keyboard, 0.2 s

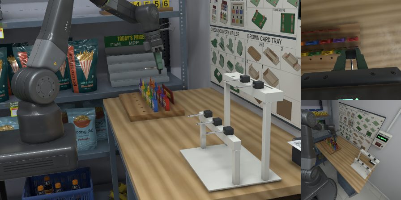R 24 281 1564, 17 98 4, 20 0 -98, 23. Base. Camera 504, -1 27 96, 100 6 0

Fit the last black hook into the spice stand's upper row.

> d21 r13 s41 x23
